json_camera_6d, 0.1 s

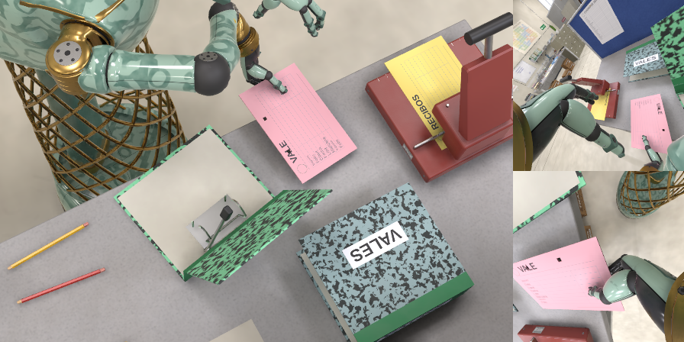R 49 -160 1705, 82 57 10, -27 22 94, 0, tips 12 33 104, 18 41 105, 2 43 104. L 50 -248 1422, -5 36 93, -96 -28 6, 81, tips 13 10 103, 18 -89 104, 3 -89 105. Camera 1565, 5 -36 -93
{"right": {"position": [0.049, -0.160, 1.705], "rotation": [-0.509, 0.792, -0.337, -0.273, 0.223, 0.936], "gripper": 0.000, "thumb": [0.012, 0.033, 0.104], "index": [0.018, 0.041, 0.105], "middle": [0.002, 0.043, 0.104]}, "left": {"position": [0.050, -0.248, 1.422], "rotation": [-0.277, 0.890, -0.362, -0.960, -0.276, 0.055], "gripper": 0.081, "thumb": [0.013, 0.010, 0.103], "index": [0.018, -0.089, 0.104], "middle": [0.003, -0.089, 0.105]}}

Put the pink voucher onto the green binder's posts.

{"right": {"position": [0.048, -0.149, 1.681], "rotation": [-0.335, 0.868, -0.367, -0.331, 0.256, 0.908], "gripper": 0.000, "thumb": [0.018, 0.067, 0.082], "index": [0.014, 0.016, 0.089], "middle": [0.005, 0.033, 0.098]}, "left": {"position": [0.050, -0.248, 1.422], "rotation": [-0.277, 0.891, -0.360, -0.960, -0.275, 0.056], "gripper": 0.081, "thumb": [0.013, 0.010, 0.103], "index": [0.018, -0.089, 0.104], "middle": [0.003, -0.089, 0.105]}}
